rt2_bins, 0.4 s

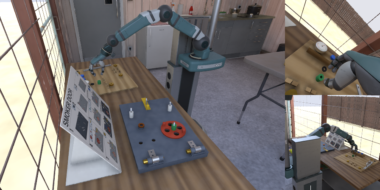R -9 -720 84, 0 0 -100, -12 -99 0, 30, tips 16 25 124, 24 70 126, 6 69 125. Base. Camera 1078 -796 581, -80 29 -53, 33 94 1

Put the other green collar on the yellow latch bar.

0 132 128 99 128 128 128 177 128 128 128 128 128 128 128 128 128 128 128 128
